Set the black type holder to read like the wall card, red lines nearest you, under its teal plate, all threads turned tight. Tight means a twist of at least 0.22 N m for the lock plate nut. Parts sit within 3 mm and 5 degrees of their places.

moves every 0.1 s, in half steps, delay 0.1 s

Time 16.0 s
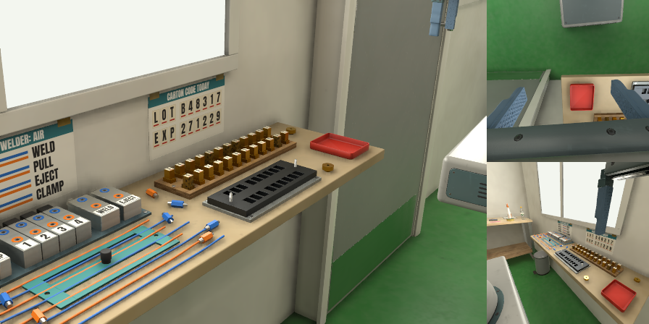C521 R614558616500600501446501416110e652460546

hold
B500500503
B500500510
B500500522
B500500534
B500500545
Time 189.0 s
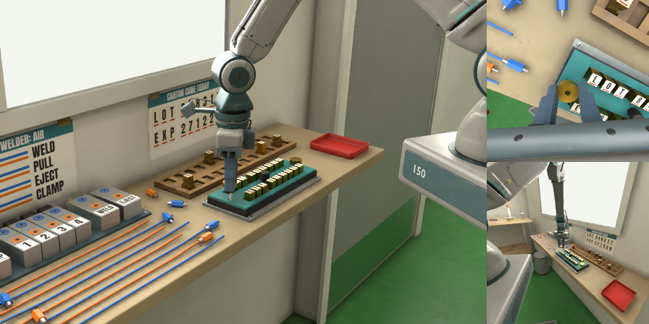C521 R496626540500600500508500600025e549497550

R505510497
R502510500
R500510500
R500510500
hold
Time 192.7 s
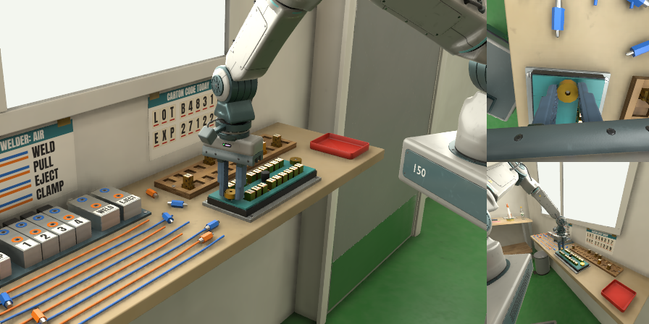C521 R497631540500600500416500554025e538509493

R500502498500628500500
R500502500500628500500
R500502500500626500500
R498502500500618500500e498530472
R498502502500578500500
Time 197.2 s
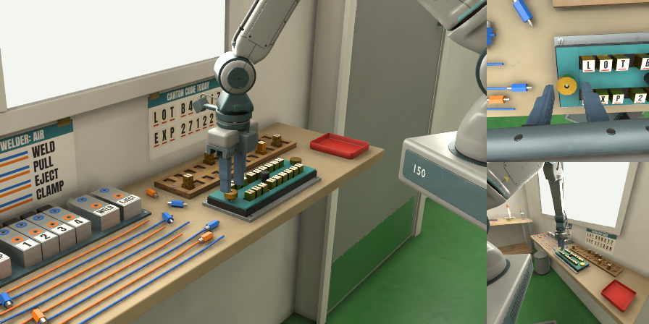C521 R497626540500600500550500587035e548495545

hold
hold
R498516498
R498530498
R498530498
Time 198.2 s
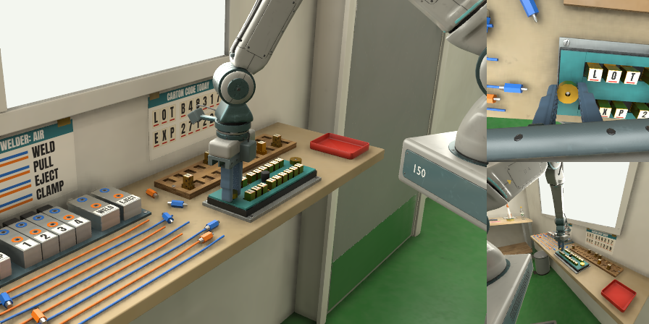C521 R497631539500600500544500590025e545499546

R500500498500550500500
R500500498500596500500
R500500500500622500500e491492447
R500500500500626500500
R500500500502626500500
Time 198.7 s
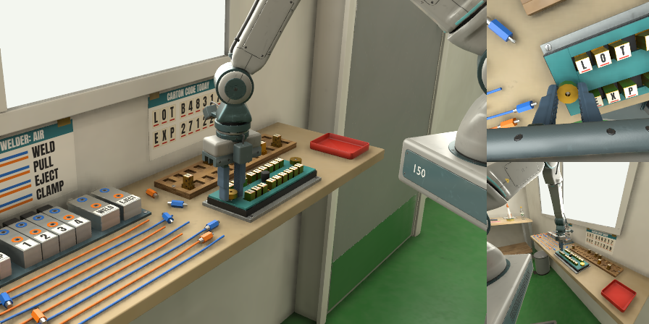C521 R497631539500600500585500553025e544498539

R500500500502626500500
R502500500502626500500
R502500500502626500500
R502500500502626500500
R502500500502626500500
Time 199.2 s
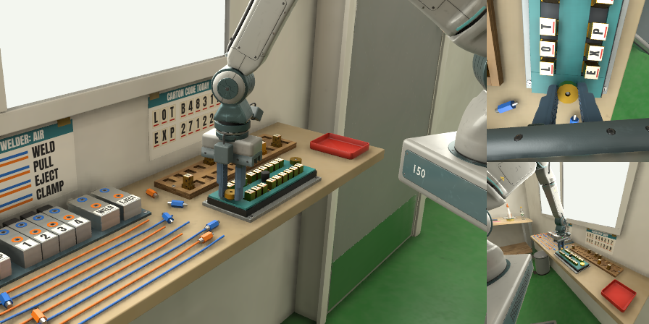C521 R497632539500600500584500446025e542497527

R502500500502626500500
R502500500502626500500
R502500500500626500500e492512442
R502500500500626500500
R502500498502626498500
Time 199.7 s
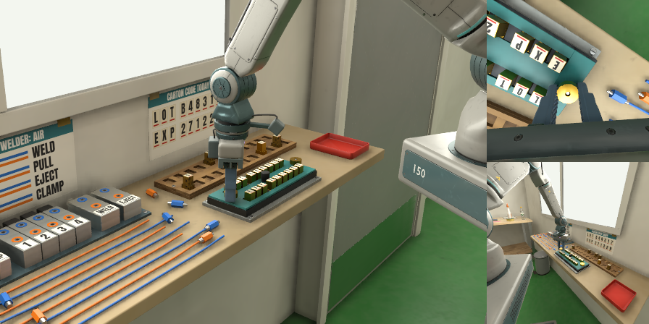C521 R497632539500600500488500401025e540499515

R502500498500626498500
R502500498500626500500
R502500498500628500500
R502500498500628500500
R502500498500626500500
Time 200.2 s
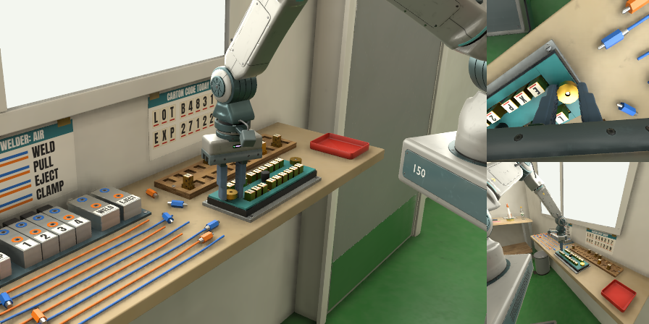C521 R497632540500600500405500468025e538504502

R502500498500626500500
R500500498500626500500
R500500498500626500500e497532454
R500500498500626500500
R500500498500626500500
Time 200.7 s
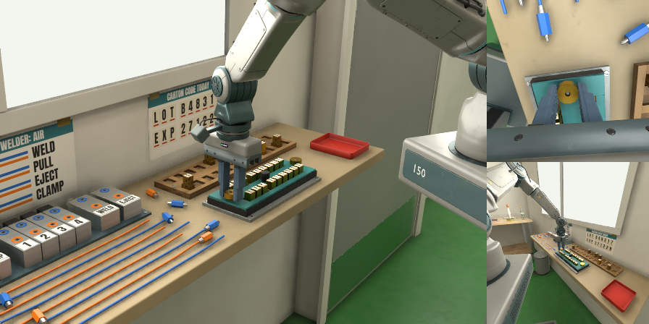C521 R497632539500600500430500571025e537511491

R498500498500626500500
R498500498500628500500e499532465
R498498498500620500500
R498498498500576500500
R498498498500530500500
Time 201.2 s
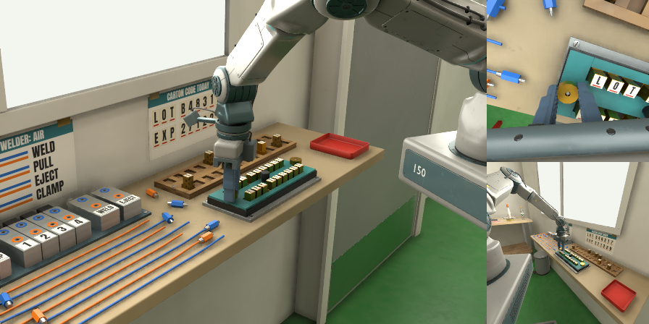C521 R497632539500600500532500595025e537518482

hold
hold
R498498498500498500510
R498498498500498500504
hold
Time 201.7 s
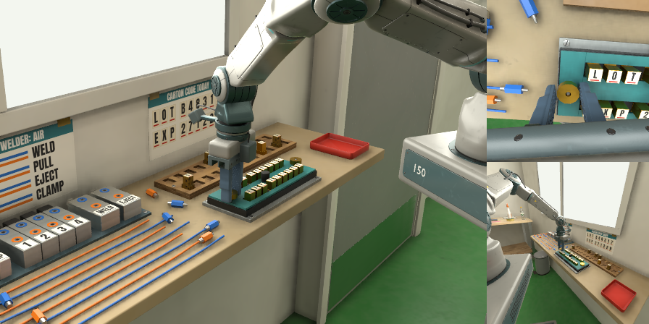C521 R497632539500600500545500590035e537519481

hold
R502498502
R502482502
R500466500500492500506
R500472500500450500500
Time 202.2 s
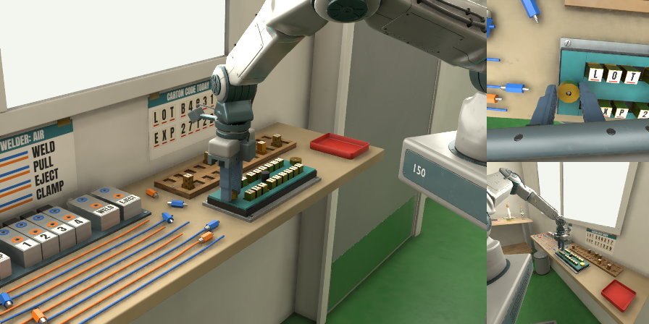C521 R497630539500600500544500590029e537518481

R500490500500404500500e504474520
R500500502500380500500e502476528
R500500500500374500500
R502498500500374500500
R500498500500374500500
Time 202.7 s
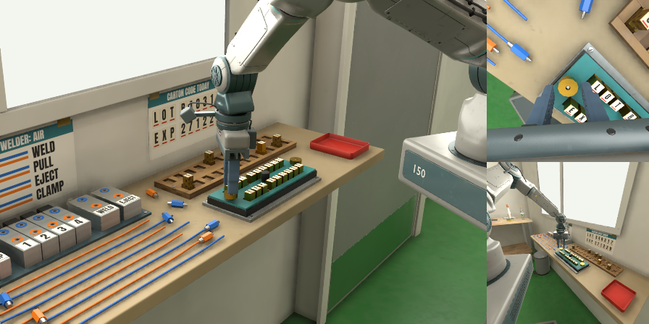C521 R497627539500600500469500595035e539511486

R500500500500372500500
R500500500500372500500e502474538
R500500500500374500500
R500500500500374500500
R500500500500372498500
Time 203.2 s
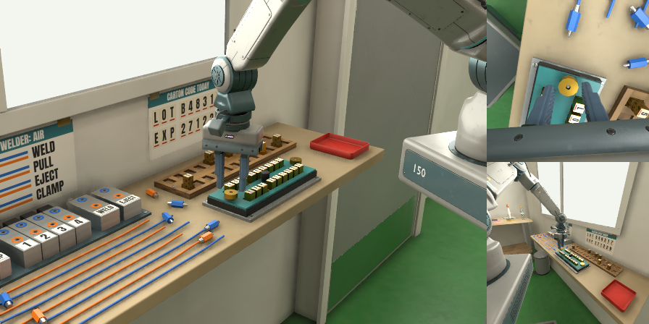C521 R497627539500600500401500513035e540503496

R502500500500372498500
R500500500500374500500
R500500500500374500500
R500498502500374500500
R502500500500374500500
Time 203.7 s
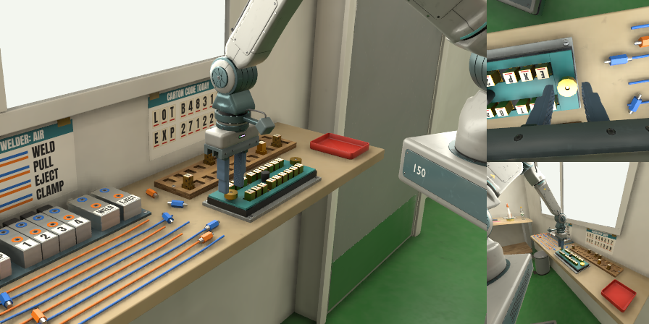C521 R497627539500600500446500416035e541498509

R502500500500374500500
R500500500500374498500e507492544
R500500500500374498500
R500500500500374500500
R500498500498374500500
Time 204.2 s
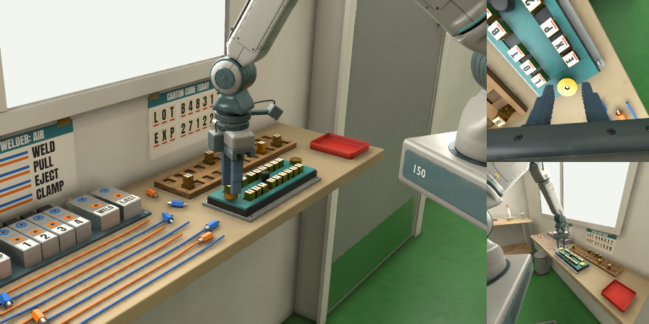C521 R497627539500600501552500415035e543495521

R500500500498374500500
R500500500500374500500e505500542
R500500500500374500500
R502500500500374500500
R500502502500374500500
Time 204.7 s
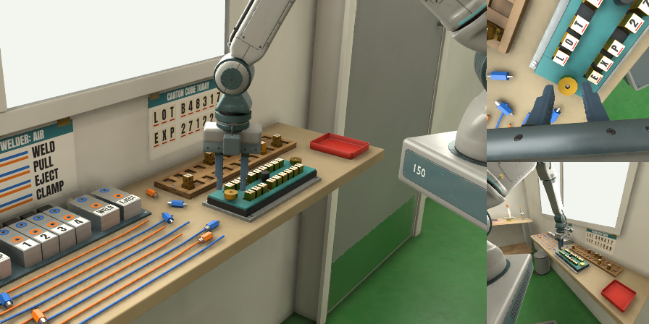C521 R497627539500600500600500510035e545494533

R500500500500374500500
R500500498500382500500
R500500500500424500500
R500500502500470500500
hold
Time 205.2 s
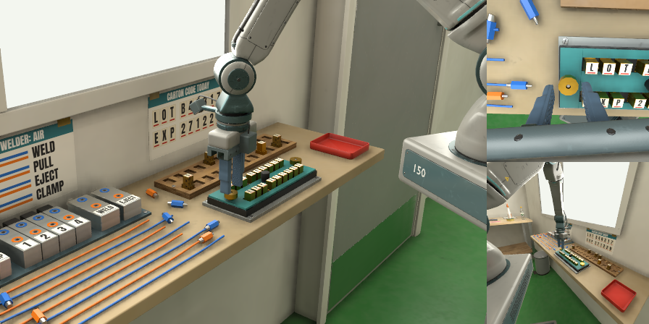C521 R497627539499600500546500589035e547495545

hold
R500516498
R500530498
R500528498500500498500
R500514500500500500465
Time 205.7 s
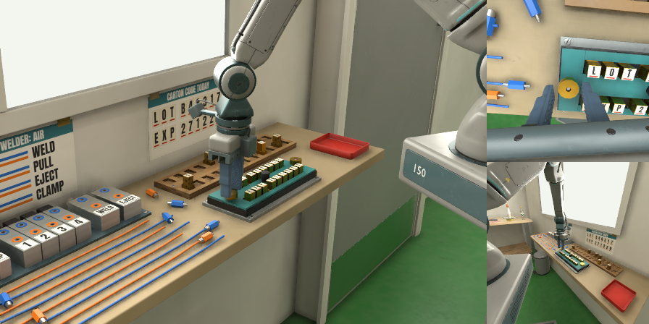C521 R497630539499600500545500590035e546497545

hold
hold
hold
R500502498500508500500
R500502498500550500500
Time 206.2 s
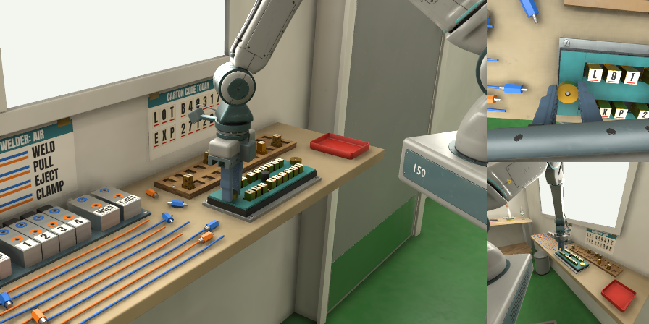C521 R497631539499600500545500590025e545498545

R500502498500596500500e491494457
R500502498500622500500
R500502498500628500500
R500502498500628500500
R500502498500628500500
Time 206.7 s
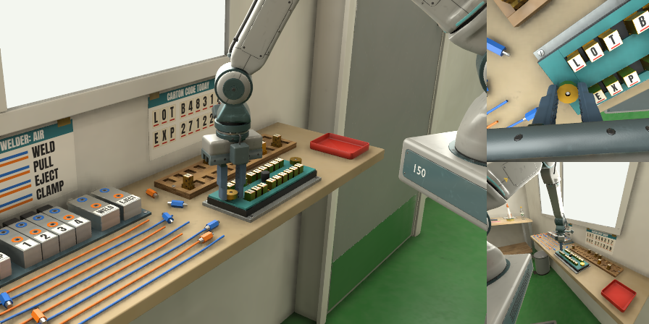C521 R497631539500600500594500533025e543497536

R502502498500628500500
R502502498502628500500
R502502498502630500500e492504442
R502502498500630500500
R502502498500628500500
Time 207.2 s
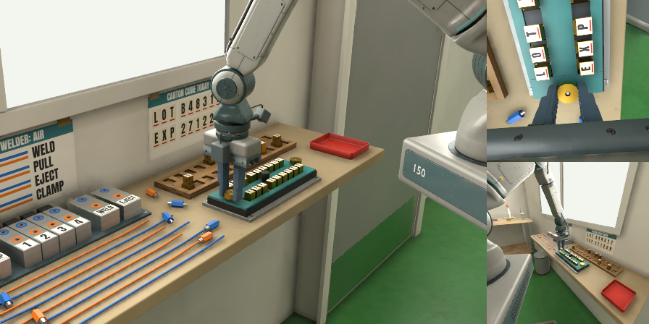C521 R497632539500600500571500430025e541497524

R502502498500628500500
R502502498502628500500e492514440
R502502498502628500500
R502502498500628500500
R502502498500630500500
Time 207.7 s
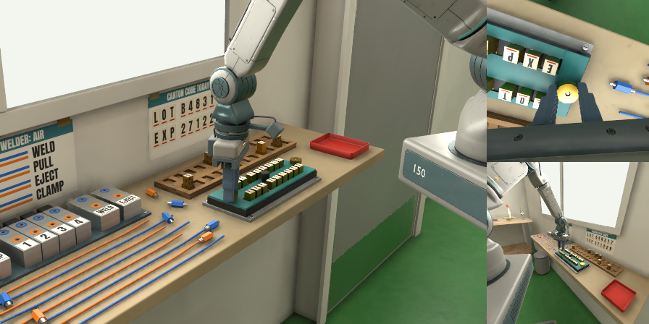C521 R497632539500600500468500405025e539500512

R502502498500630500500
R502500498500628500500
R502500498500628500500e495528444
R500500498500628500500
R499500496500628500500
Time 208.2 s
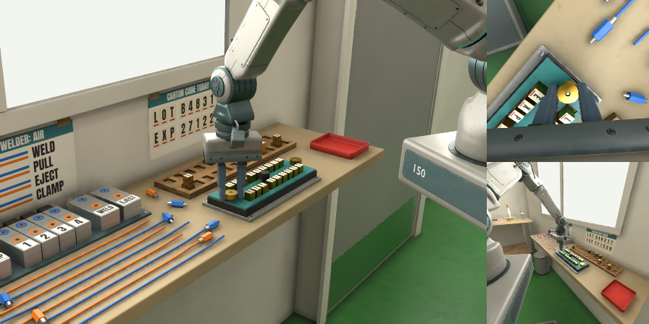C521 R497632539500600500401500489025e538505499

R499500496500628500500
R500500498500628500500
R500500498500628500500
R500500498500628500500e498534460
R500500498500626500500
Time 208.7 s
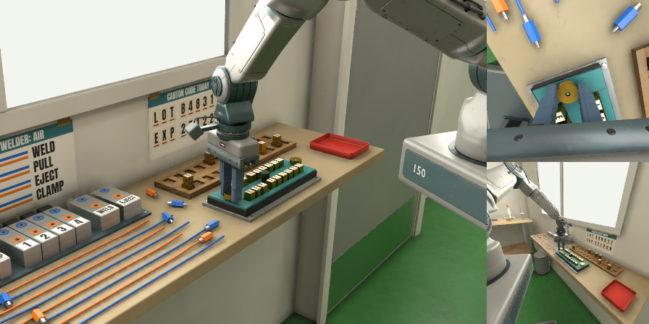C521 R497632539500600500447500585025e537512489

R498500498500626500500
R498500498500620500500
R498500498500578500500
R498500498500532500500
hold
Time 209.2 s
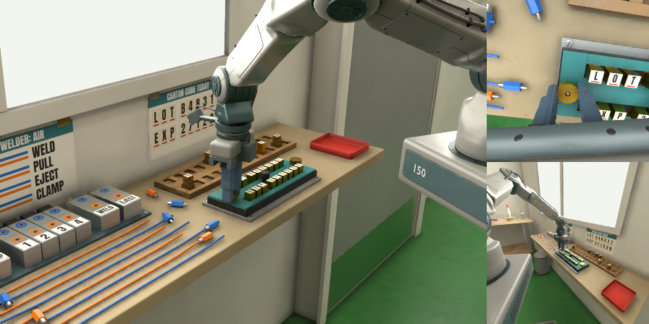C521 R497632539500600500542500591025e537519481

hold
R498500498500498500510
R498500498500498500504
hold
hold
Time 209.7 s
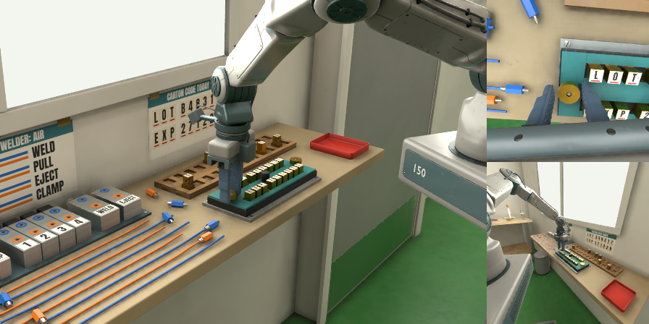C521 R497632539500600500544500590029e537519481

R502496500
R502480500e507492494
R500466500500492500506e511482494
R500472500500450500500e509474506
R500488500500404500500e504470522
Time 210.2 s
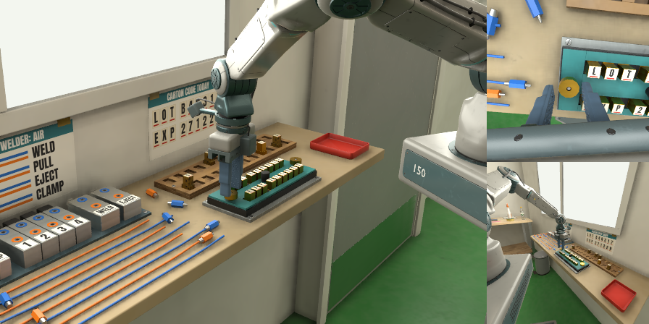C521 R497627539500600500540500592035e538517480

R500498502500380500500e502470530
R500500500500374500500
R500500500500372500500
R500500500500372500500
R500500500500374500500
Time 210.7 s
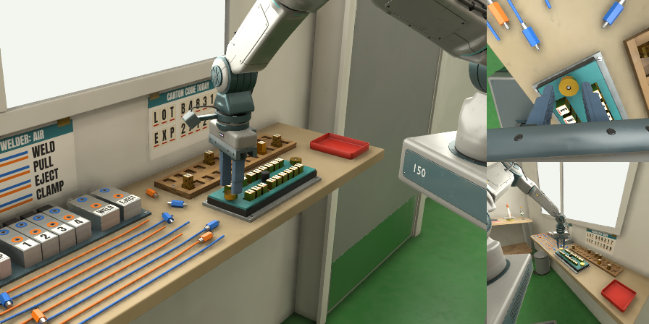C521 R497627539500600500439500579035e539509488

R500500500500374500500e504476538
R500498500500374500500
R502498500500374498500
R502500500500374498500
R500500502500372500500
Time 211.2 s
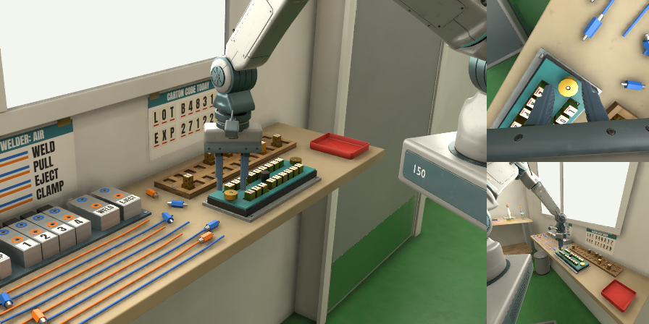C521 R497627539500600500402500480035e540502498

R500500500500372500500
R500498500500374500500
R500500500500374500500
R500500500500374500500
R500500500500374498500e505490544
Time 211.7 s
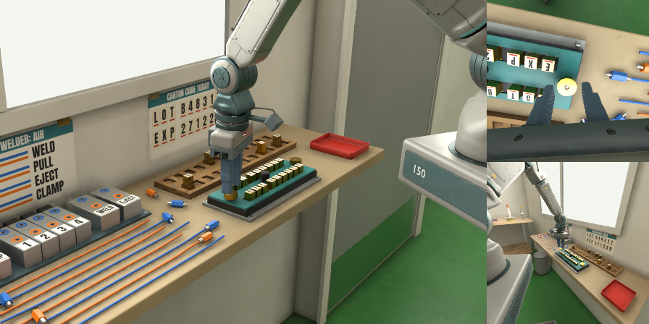C521 R497627539500600501476501403035e542497511

R500500500500374498500
R500500500500374500500
R502500502498374500500
R502500500500374500500
R500500500500374500500e505498542
